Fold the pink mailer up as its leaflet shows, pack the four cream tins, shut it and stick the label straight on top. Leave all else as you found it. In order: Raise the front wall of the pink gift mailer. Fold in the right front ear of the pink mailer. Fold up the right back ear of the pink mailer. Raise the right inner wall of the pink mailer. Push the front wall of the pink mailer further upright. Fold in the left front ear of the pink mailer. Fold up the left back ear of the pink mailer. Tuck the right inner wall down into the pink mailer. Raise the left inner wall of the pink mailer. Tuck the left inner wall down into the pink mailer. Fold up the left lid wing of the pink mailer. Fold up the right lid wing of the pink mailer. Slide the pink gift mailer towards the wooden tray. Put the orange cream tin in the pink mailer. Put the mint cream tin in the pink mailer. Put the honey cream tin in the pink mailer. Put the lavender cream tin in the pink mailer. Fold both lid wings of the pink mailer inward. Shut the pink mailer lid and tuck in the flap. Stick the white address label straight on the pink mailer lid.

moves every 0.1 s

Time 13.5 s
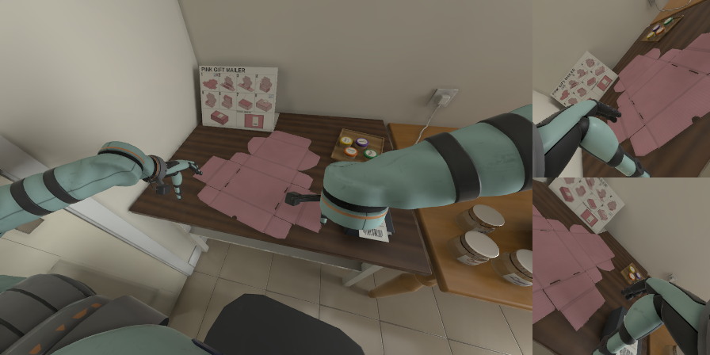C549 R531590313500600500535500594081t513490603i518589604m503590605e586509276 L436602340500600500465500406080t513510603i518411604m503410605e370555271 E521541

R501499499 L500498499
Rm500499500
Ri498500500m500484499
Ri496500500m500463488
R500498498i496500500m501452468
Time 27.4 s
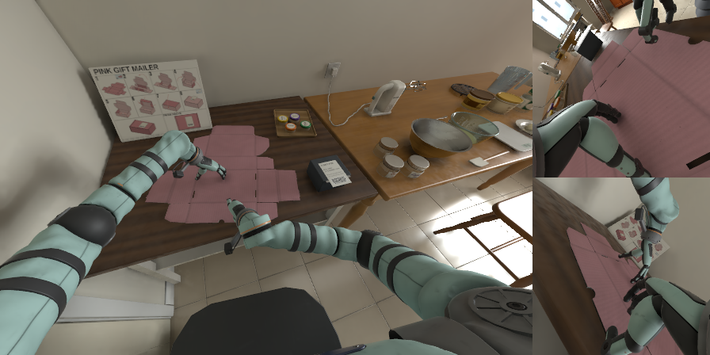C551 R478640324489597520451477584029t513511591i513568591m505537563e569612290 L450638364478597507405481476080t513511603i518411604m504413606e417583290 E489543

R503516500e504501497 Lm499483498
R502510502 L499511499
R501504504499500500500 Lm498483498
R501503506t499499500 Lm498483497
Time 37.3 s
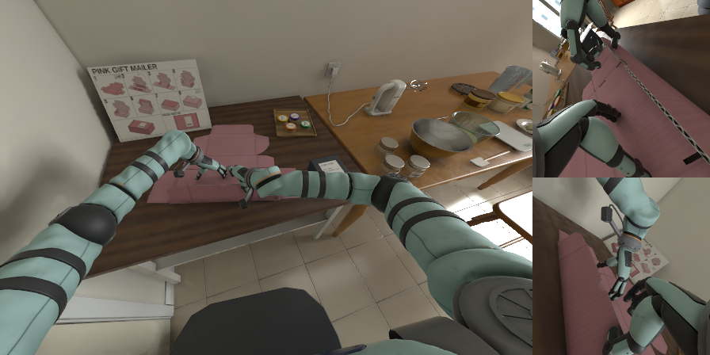C551 R479626348480596522437471572029t512511590i513568591m505537563e575584313 L450638364478597507405480476080t513511603i518411604m503410605e417583289 E489543

R513483467500500500500
R524485472500502500500t501499500e525499492
R531490480e529495492
R532495487e531493490 Lm505504502
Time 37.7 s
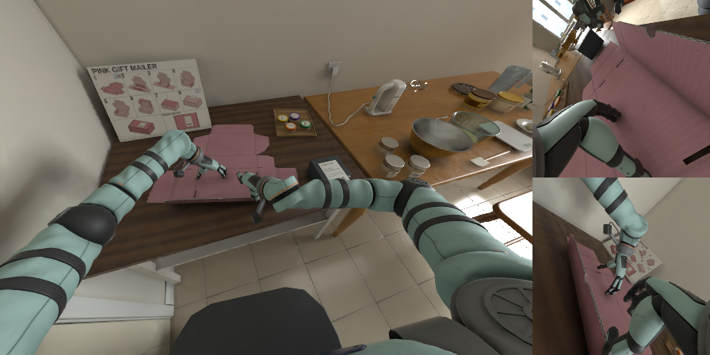C551 R490620337481596522438470573029t512510591i513568591m505537563e585584309 L450638364478597507405480475080t513511603i518411604m503410605e417582289 E489543

R533498491499500499500e532490488
R535498493e533487487
R536499495499500499500e534484486 Lm504504502
R534499497e531483486
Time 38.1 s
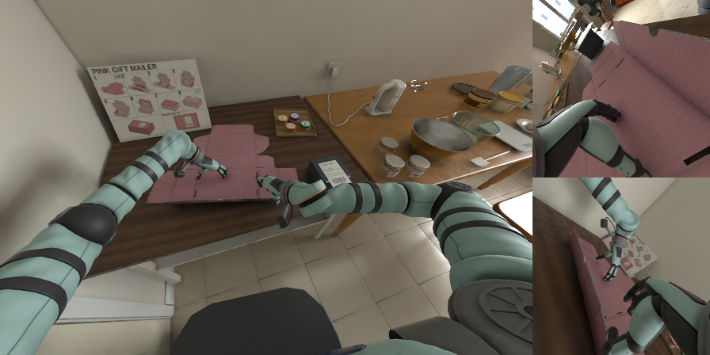C551 R505620334481596521438472573030t513510591i513568591m505537563e600579303 L450638364478597507405480475080t513511603i518411604m504410605e416583289 E489543

R521499499499500499500
hold
R499499501 Lm505503503
hold
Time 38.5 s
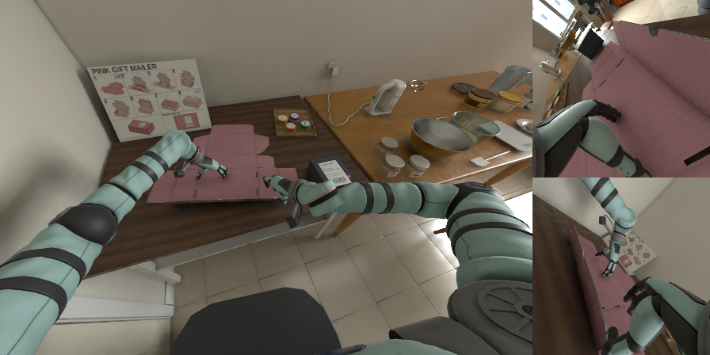C551 R509620334482596521438473573030t513510591i513568591m505537563e605576301 L450638364478597507405480476080t513511603i518411604m503410605e417583289 E489543

hold
hold
Re500510495
Re499527485
R499500500e497538477
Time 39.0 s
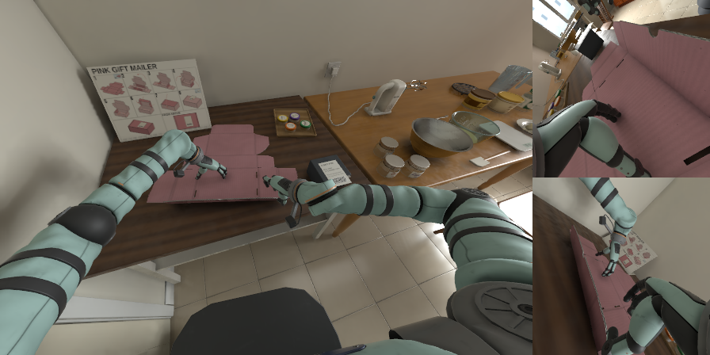C551 R509620334482596520437473573030t513510591i513568591m505537563e605581298 L450638364478597507405480476080t513511603i518411604m503410605e416583289 E489543

Re493543473
Re488544470
Re482545468
Re476544466
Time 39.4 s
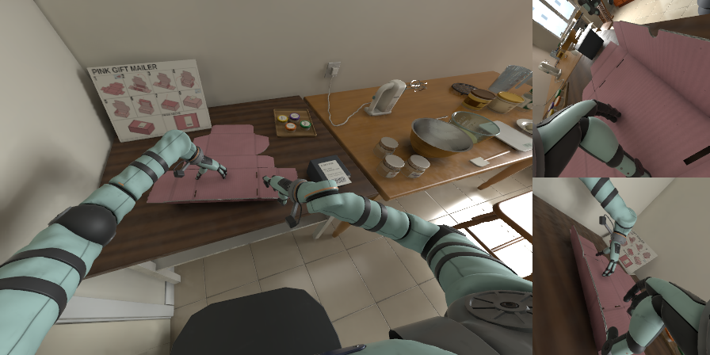C551 R509620334482596520437473573030t513510591i513568591m505537563e600600285 L450638364478597507405480475080t513511603i518411604m503410605e416583289 E489543

Re473539468
Re481523479
hold
hold
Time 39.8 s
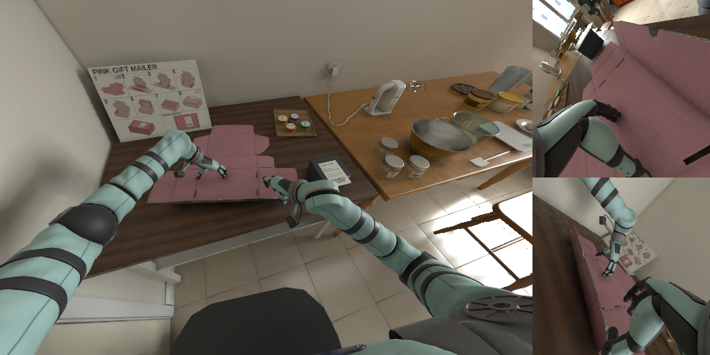C551 R509620334482596521437473573030t513510591i513568591m505537563e592611277 L450638364478597507405480475080t513511603i518411604m503410605e417583289 E489543

hold
R500515502502503501500
R500529504503506502500 L496512496
R499528505504506503500
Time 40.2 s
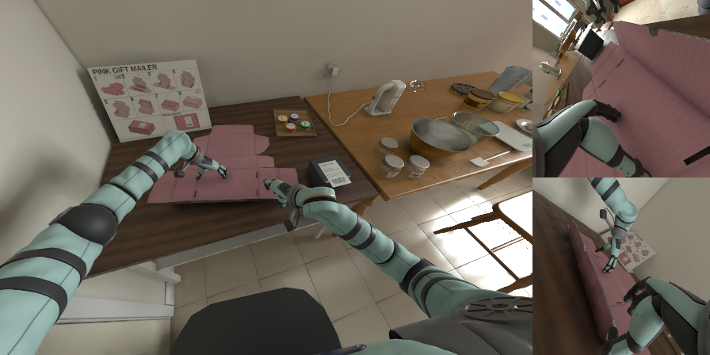C551 R509627335482595523441470575030t513510591i513568591m505537563e591613272 L450638364478597507405480475080t513511603i518411604m503410605e417583289 E489543

R498522506504505503500 L496513496
R498515508503503502500 L496514496497501505500
R498507511503501501500
R497498515502500501500
